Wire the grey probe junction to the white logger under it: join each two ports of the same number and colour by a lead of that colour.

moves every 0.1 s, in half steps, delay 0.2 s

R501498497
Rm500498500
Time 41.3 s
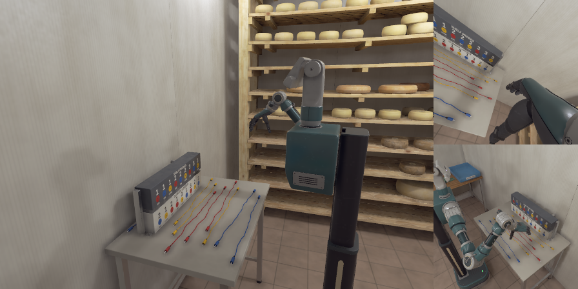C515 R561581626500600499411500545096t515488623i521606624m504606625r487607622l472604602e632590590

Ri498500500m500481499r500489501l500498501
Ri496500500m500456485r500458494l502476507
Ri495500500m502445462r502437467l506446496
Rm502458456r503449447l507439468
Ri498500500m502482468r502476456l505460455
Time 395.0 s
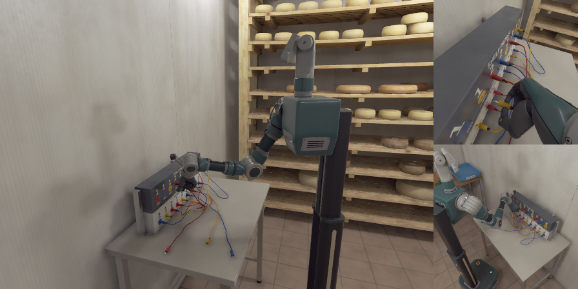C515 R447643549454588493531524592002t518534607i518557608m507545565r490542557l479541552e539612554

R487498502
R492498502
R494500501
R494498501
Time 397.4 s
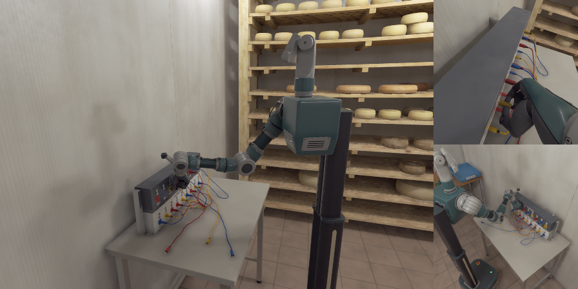C515 R438642551457590492533524591000t516537606i518557608m507545563r490543556l478542551e530606552

hold
hold
R487496502
R483496502
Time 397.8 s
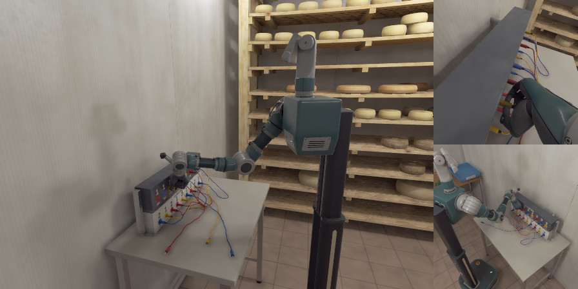C515 R437642551457590492533524591000t516538605i518558608m507545563r490543556l478542551e529605552

R481496503
hold
R492496502e496496509
R501498502t506521486i506476484
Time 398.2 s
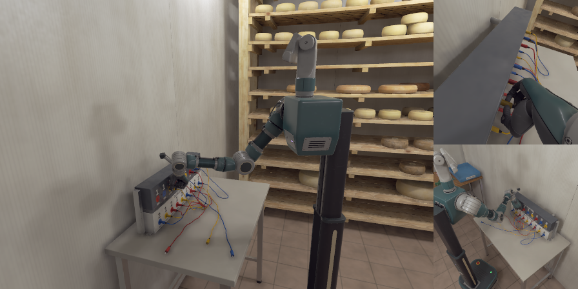C515 R437642551457590492533524591000t515539605i518559608m507545563r490543556l478542551e528604552

R503498501t502508496i502490496
Rt499500500i500500501
Rt500499499i500501500
Rt500499499i500502499
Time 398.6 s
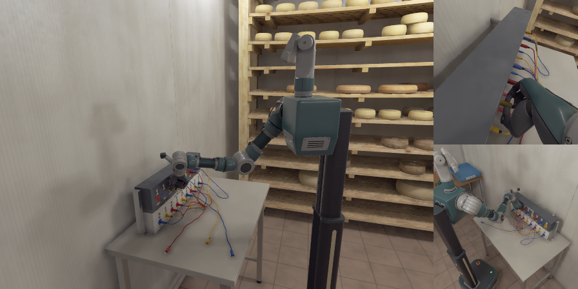C515 R437642551456590492533524591000t515538605i518559608m507545563r490543556l478542551e529605553

Rt501499499i500502499
Rt500497500i499503500
Ri499503500
Rt500496500m500500501
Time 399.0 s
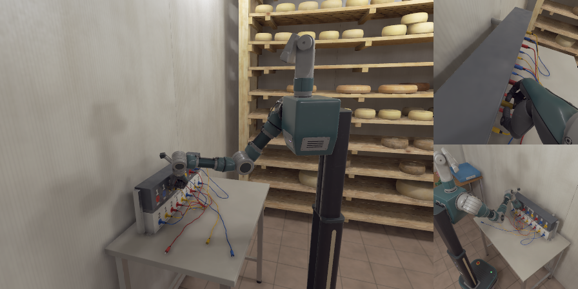C515 R436642551456590492532524591003t515536605i518562608m507545563r490543556l478542551e529605553

R507494496t501494502i500504500m500499505r500498504l500499501
R511486495t502494501m500500506r500499504l501498505
R521478492500498500500t502496501i500502500m500500506r500497504l501499504
R530472489500494500500m500500506r500499505l501499503
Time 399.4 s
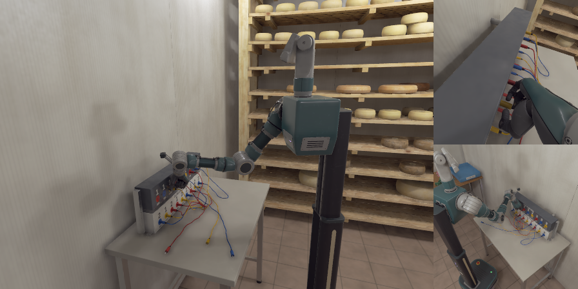C515 R437641551457590492532524591010t515530606i517566608m507544566r490542558l478541551e529605553

R547470483501484502500m500499505r500499505l501498503
R561472478502476504500
R569482472505468504500l500499502
R568490465505464504500r500500501l500500501e560530534
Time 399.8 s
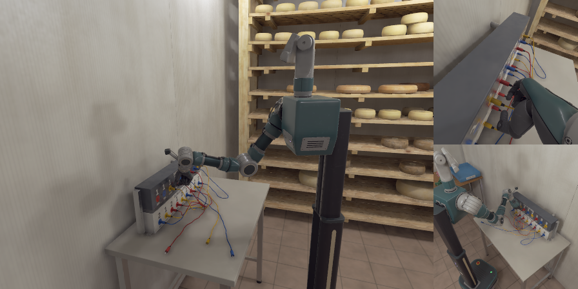C515 R444636549456589489525524594013t517527606i517567608m507543573r490540564l479538557e534608555

R561506457505460504500e558526535
R553520450503460505500m500500501l500501501e557522529
R551528445503460505500e555518524
R550530443503462505500l500501501e552514523
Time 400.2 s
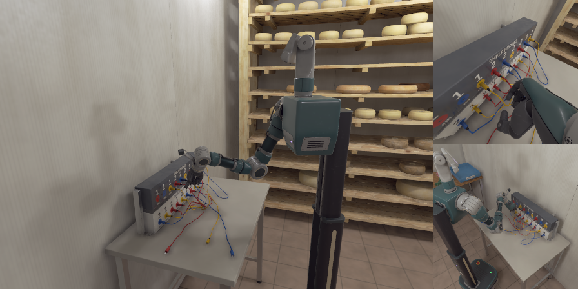C515 R458635541457588480499522598013t517527606i517567608m507543574r490540566l479538558e547615562

R548532444503462505500e548512523
R548532444503462505500e544508525
R548532444502460504500
R548532444502460504500
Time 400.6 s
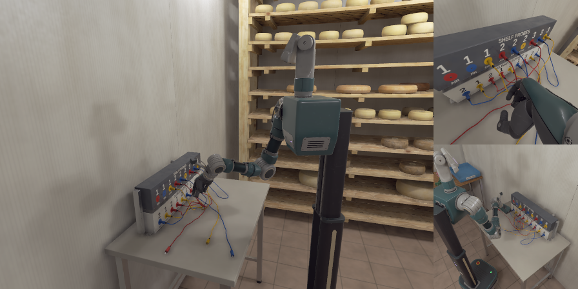C515 R468641529461587470471519594013t517527606i517567608m507543574r490540566l478539559e558618566

R547532442503460505500
R547530442503462505500
R546530445503462505500
R546532445503460505500e519494528
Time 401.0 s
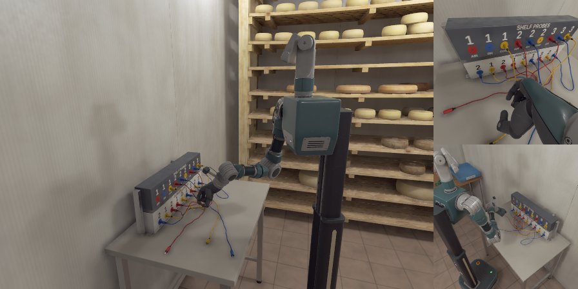C515 R478648517468586461445516582013t517527606i517567608m507543574r490540566l479539559e566619571

R548532444503460505500e514494527
R548532444503462505500e511494521
R548532444503462505500
R546532445503460505500
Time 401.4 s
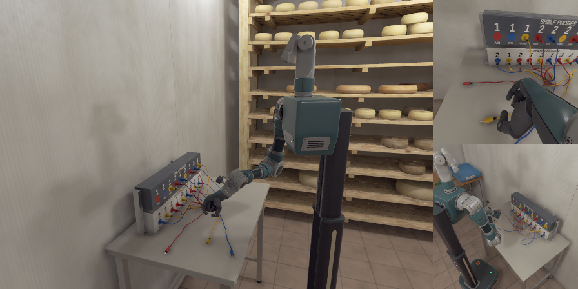C515 R488655506476586456424512564013t517527606i517567608m507543574r490540566l479539559e571619576

R546532445503460505500
R545530443502462504500
R545530443502462504500
R545532443503462505500e487498505
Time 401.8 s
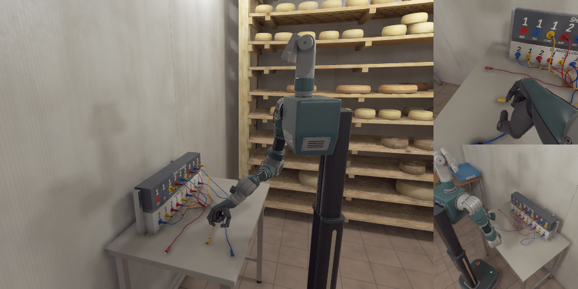C515 R497661494486587452409507540013t517527606i517567608m507543574r490540566l479539559e572618578

R543534449503460505500
R539536453503462505500
R534540460503464505500
R527538464502466504500
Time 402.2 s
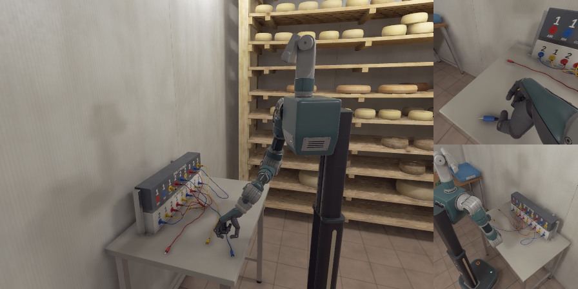C515 R507668483497587451401503513013t517527606i517567608m507543574r490540566l479539559e570618579

R519530475502474504500
R512520485501482502500
hold
R504504498
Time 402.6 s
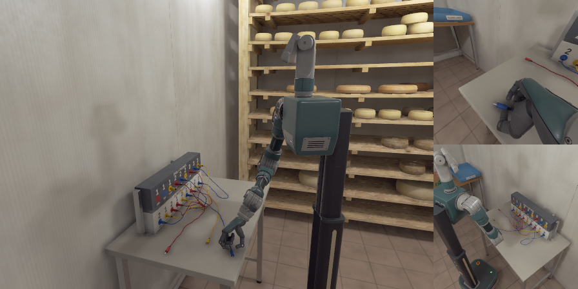C515 R512675477504588453400500491013t517527606i517567608m507543574r490540566l479539559e567617578

hold
hold
hold
R500504496
R495512494501498502500
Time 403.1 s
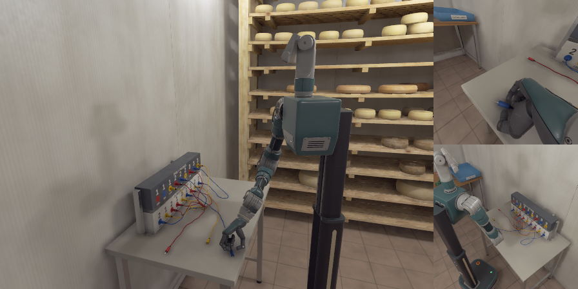C515 R513676476505588453401500489013t517527606i517567608m507543574r490540566l479539559e566617578

R493518495
R494520496
R496516497
R499512498
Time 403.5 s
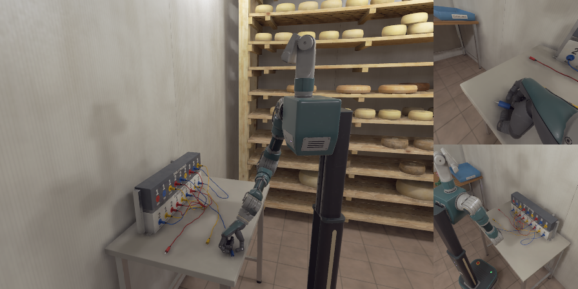C515 R512679476505588453401500488013t517527606i517567608m507543574r490540566l479539559e565618577

R502510499t500505500i500495500
R502506499t500504501
hold
R503504501t500502501i501496501
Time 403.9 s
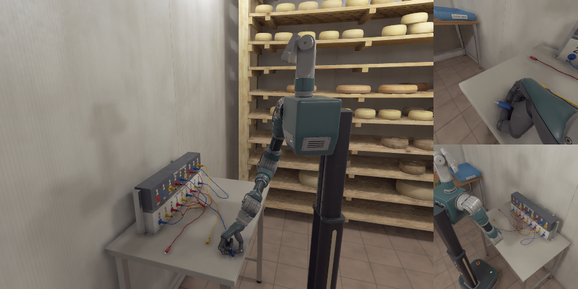C515 R511680475505588453401499488012t517528606i518566607m507543574r490540566l479539559e565618576

R503504501502500499500i501495500
Rt500502500
Rt499503500i500495500
R502502499t499504500i500495500
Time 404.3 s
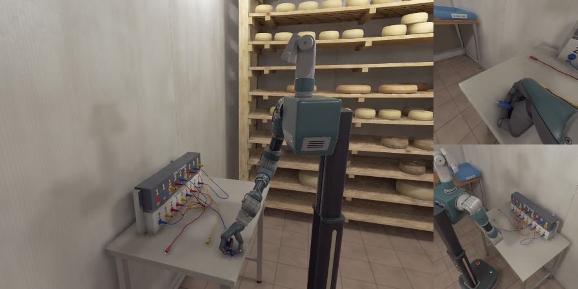C515 R511680475505588453401500488005t518532606i519559608m507543574r490540566l479539559e565618576

Rt499500500i500499500
Rt500503498i501497498m500500498r500500499l500500499
Rt500506496i501495496m500500497r500500497l501500497
Rt501507496i501494496m500500497
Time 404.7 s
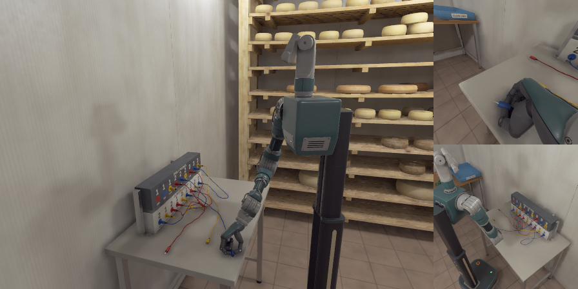C515 R511680475505588453401500488003t518533607i518557608m507543574r490540566l479539559e565618576

Rt500506498i501494497m500500497r500500497
Rt500503500i501496499m500500497r500500497l501501498
Rt500502500m500500497l500500498
Rt500503499m500500497r500500497l500500498
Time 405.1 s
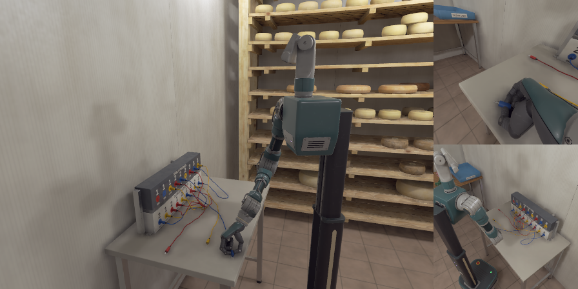C515 R511680475505588454401500488001t518534605i519557607m507543571r490540563l479539556e565618576

Rt500504498i500495498m500500497r500500497l500500498
R503498501t500505498i500494497m500500497l500501498
R505492506t500506497i501493496m500500497r499501498l500501498
R505482513500502500500i501494497
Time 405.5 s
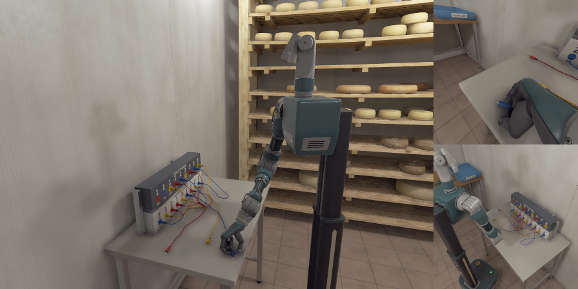C515 R511680475505588454401500488001t518534606i519557608m507543567r491540559l479539554e565618576

R502468521500504500500t501503499i501496498m500501498l500501499
R493462530499512498500t501502499r500502499
R480462535497522499500m500501500r500502500
R467466537496530497500m500500501l500500501
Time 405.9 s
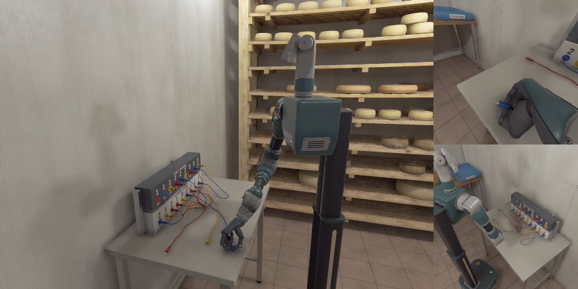C515 R511676479505588454400500490001t518534606i519557608m507544564r490541557l478541552e566617579

R459468539496536497500
R457472540496538497500e513502500
R460472536496538497500e511504495
R462474535496538497500e512506487
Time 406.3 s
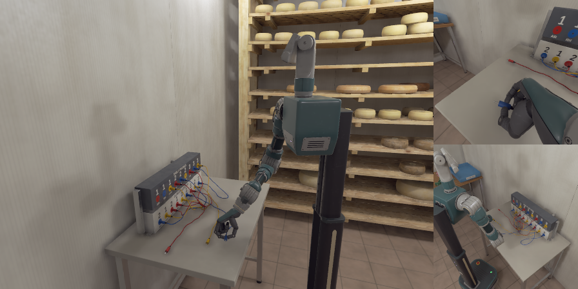C515 R503669488496587451401502513002t518534606i519557608m507544564r490542558l478541552e570617582

R464474532496540497500e513508482
R466476531496540497500
R466476531496538497500
R466476531496538497500
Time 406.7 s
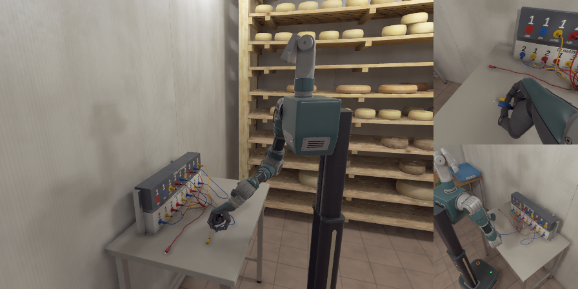C515 R495663496484586451409506540002t518534606i519557608m507544564r490542558l478541553e572618580

R464476532496540497500
R464476532496540497500m500500501
R466476531496538497500e489508470
R466474531496538497500e485506470
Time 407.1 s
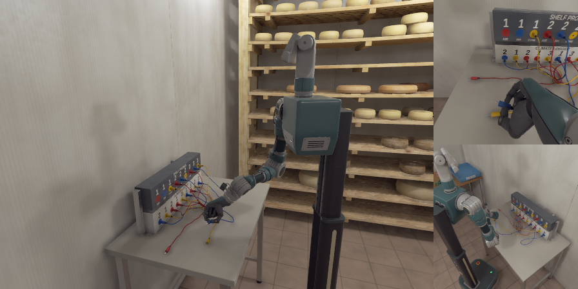C515 R487659502474585454421509561002t518534606i519557608m507544564r490542558l478541553e573620573

R464474532496538497500e482506464
R466476531496540497500e471502470
R465476529496540497500e452494486
R464476530496540497500e441488499
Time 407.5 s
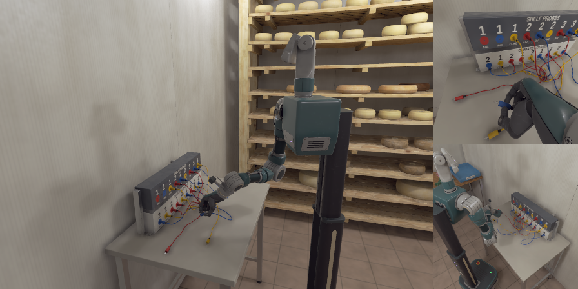C515 R478653510463584461444514582002t518534606i519557608m507544565r490542558l478541553e571621567

R464474532496538497500e447490489
R466474531495538496500e460494475
R466474531495538496500e464494465
R464474530496540497500e463492463
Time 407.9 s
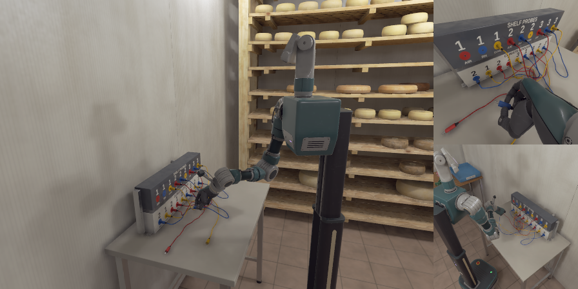C515 R470648517455584470470518594002t518534606i519557608m507544565r490542558l478541553e561620564

R464476530496540497500
R465476529496538497500
R464476530495538496500
R459482530496538497500
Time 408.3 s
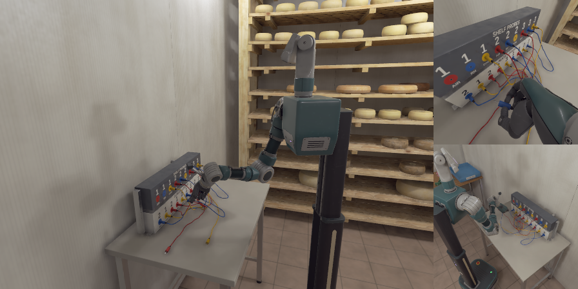C515 R462644524450585480498522598002t518534606i519557608m507544565r490542558l478541553e553618557

R455490525498536496500
R452498520498530496500
R452504516497520499500
R462506513498510501500
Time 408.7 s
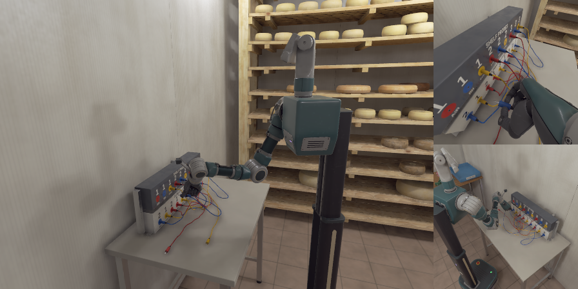C515 R453641530449586492524524594002t518534606i519557608m507544565r490542558l478541553e544615549

R475504508500504500500t500503499m500500499
R487502505
hold
hold
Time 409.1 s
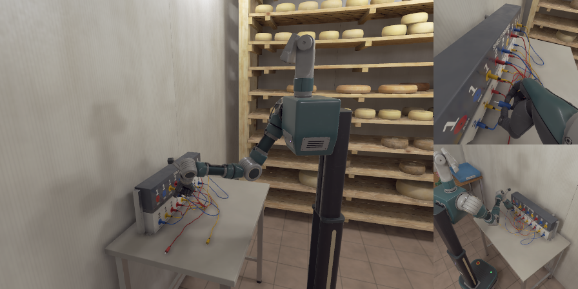C515 R445642533449586494531524592002t518534606i519557608m507544565r490542558l478541553e537610546

R502498499
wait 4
R492498502499502498500
R484496504e476484501
R478494505498502496500e471482501
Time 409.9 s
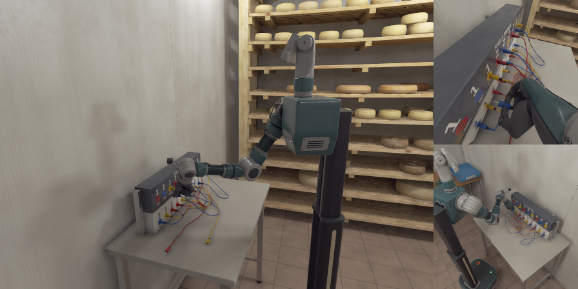C515 R445642533449586494531524592002t518534606i519557608m507544564r490542558l478541553e536610546

R479496506e473482500
R478496505499500498500
R480496506
R486496503
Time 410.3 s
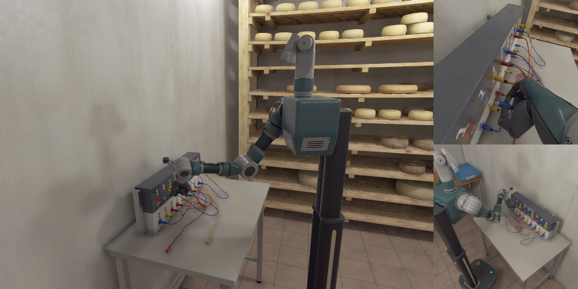C515 R440642535451587494533524591002t518534606i519557608m507544564r490542558l478541553e531607546

R492498502
R494498501
R494498501
R494498501
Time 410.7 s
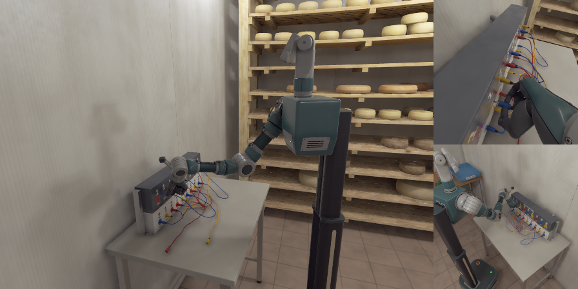C515 R437642536452587494532524591002t518534606i519557608m507544564r490542558l478541553e529605545

R496498500
hold
hold
Rt500504498i500495498m500500501r500500501
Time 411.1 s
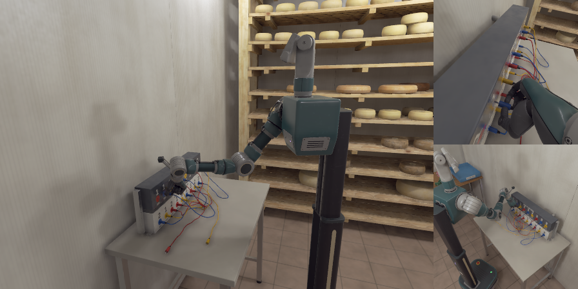C515 R435642536452587494532524591002t518534606i519557608m507544564r490542558l478541553e527604545

R500498500t501509495i502491495
Rt502514492i503486491
R497498499t502515492m500500499r500500499l501500499
R495498498t502517490i503483488r500500498
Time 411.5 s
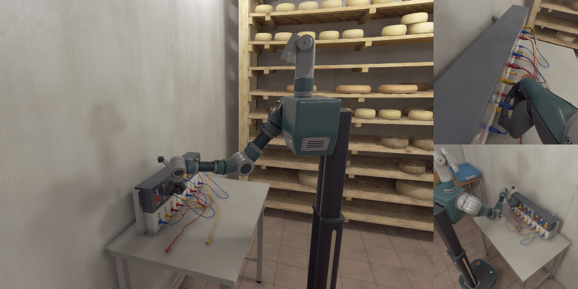C515 R435642536452587494532524591001t518534606i519557608m507544565r490542558l478541553e527603545

R493496499t502516492i503485490m500501498r500501498
R491496500t502518489i504482487l500501499
R488498499500500500500t503521487i505479485
R488498499t504524484i506477482r500500499
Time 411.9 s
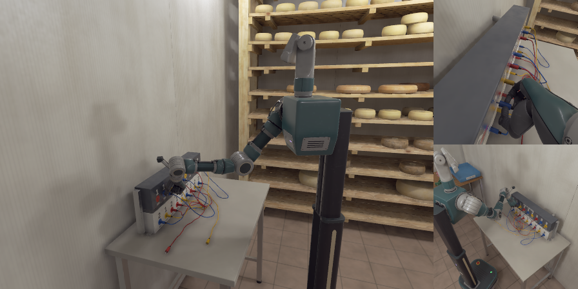C515 R434642537452587494533524591001t518535606i519557608m507545564r490543557l479541552e526603545

R487496500t504526482i506475479
R485496501t505528479i507473476
R485496501m500500499
hold
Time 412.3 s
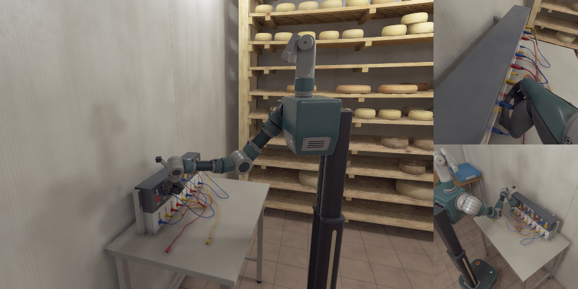C515 R432642537452588494533524591000t517536605i518557608m507545563r490543556l478542551e525601545

R489496501t505527480i507472475
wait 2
R486496503
R481496503e484486508
R481496503t505526479i507471476e481484512
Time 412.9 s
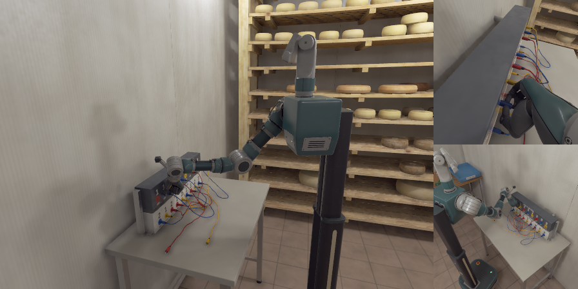C515 R432642537452588494533524591000t517537605i518558608m507545562r490543556l478542551e524601544

Re484486513
R492496502
R503498501t505520487i505476484
R504498500t502507496i502490496
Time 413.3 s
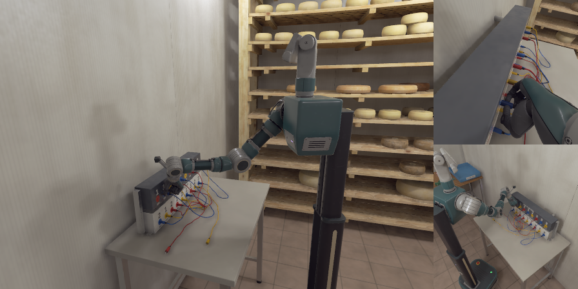C515 R431642537452588494533524591000t515538604i518559608m507545562r490543556l478542551e522599546

Rt500499500i500501500
hold
Rt500499500i500502500
Rt500498500i499502500
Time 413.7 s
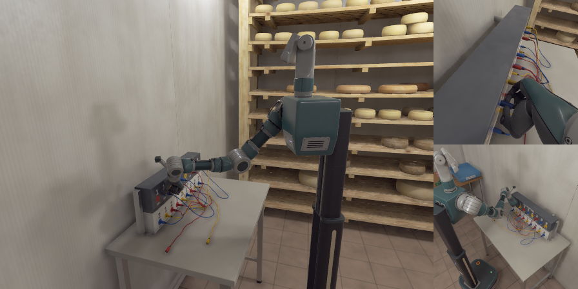C515 R432642537452587494533524591000t516537605i519559608m507545562r490543556l478542551e523600547

Rt500497500i499503500
Ri499503500
Rt500498500
R507494496t501494501i500504500m500499505r500498503l501498502
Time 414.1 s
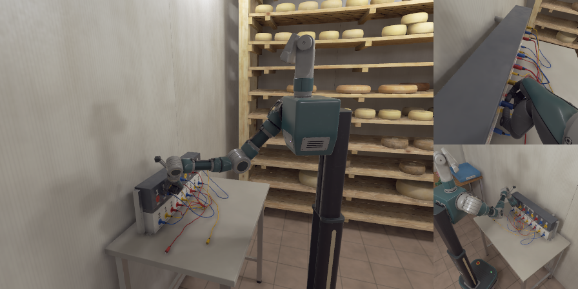C515 R431642537452587494533524591004t515534605i518562608m507545562r490543556l478542551e523600547

R511488495m500498507r500498506l500499503
R519478493500498500500t502495501m500499508r500499504l501498506
R529472490500496500500m499500506r500500503l500499504
R542470485503488501500m499500505r500500502
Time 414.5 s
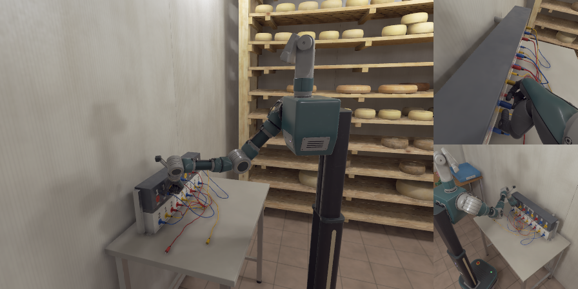C515 R432641537452587494533524591011t516529605i518566608m507544567r490541559l479541553e524601547

R553474480504478503500l500500502
R561482478505468504500m500500502r500500502
R563490474506464504500r500500502l500500502
R558504473506462504500r500500502e546528542
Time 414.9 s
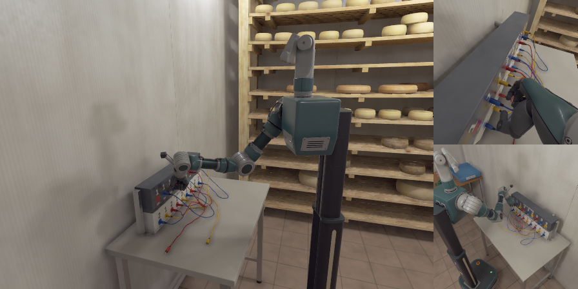C515 R440635534452587491524524594014t517527606i518567608m506543573r490541562l478540557e530606550

R547518469506462504500r500500502
R542532467505462502500l501500501
R538538465504462503500r500499501
R537540463505462504500
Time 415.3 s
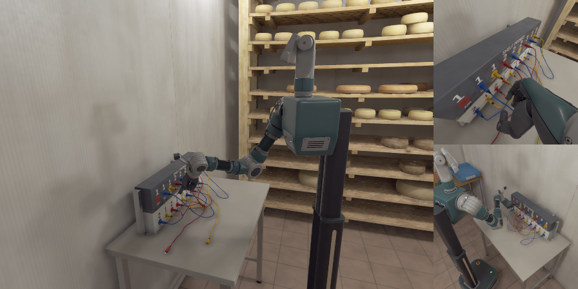C515 R452635529453586482498520598014t517527606i518567608m506544574r490541565l478540559e541612559

R536540466505462504500
R536542466505462504500e533506537
R536542466505462504500e529502539
R536540466505462504500
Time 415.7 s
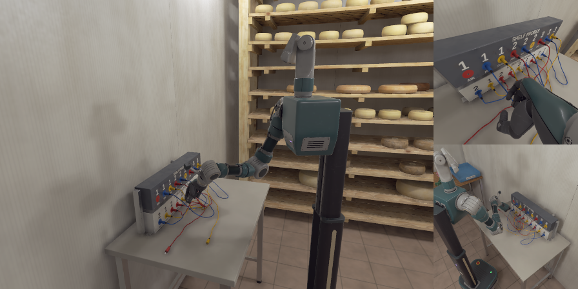C515 R459644521457586472471516594014t517527606i518567608m506544574r490540566l479539559e549616565

R536540466505462502500
R536540466505462502500
R536542466505462504500
R535540464505462504500
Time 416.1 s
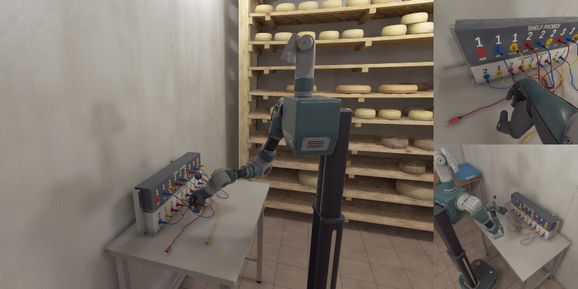C515 R467652514464586464445512583014t517527606i518567608m506544574r490540566l479540559e555616572

R536542466505462504500e508494529
R536540466505462504500
R535540467505462504500
R533540468504462503500
